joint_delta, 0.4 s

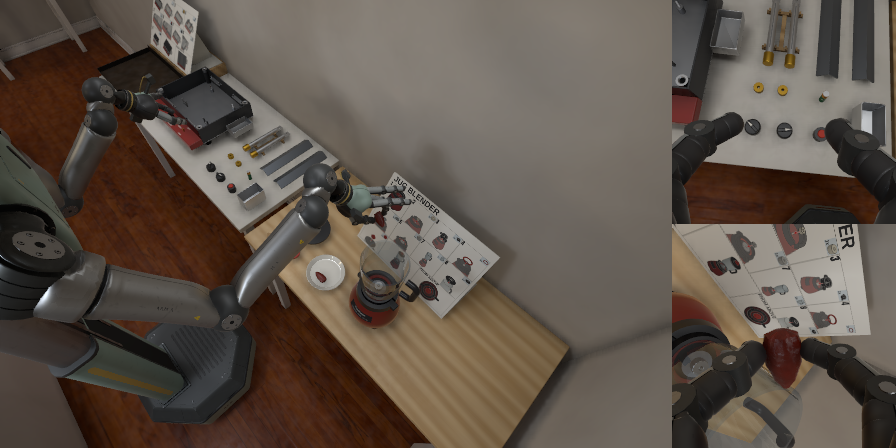R joints 31 23 -2 91 -34 -86 59, 710 -416 362, 54 -35 -77, 68 -35 64, 21, tips 0 -21 145, 23 96 135, 0 18 147, -23 95 135. L joints -2 7 1 138 38 -96 58, 508 308 375, 67 4 -74, 4 -100 -1, 53, tips 0 37 145, 23 -100 131, 0 -34 146, -23 -98 133. Torso joints 926. Base. Camera 273 -715 1131, 37 39 -84, 73 -69 0

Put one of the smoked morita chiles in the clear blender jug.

R428493611569665486667486t500502500i500502499m500496499r500501500 L500500500501500500500501t500500500i500497497m500500500r500495495 B500500500
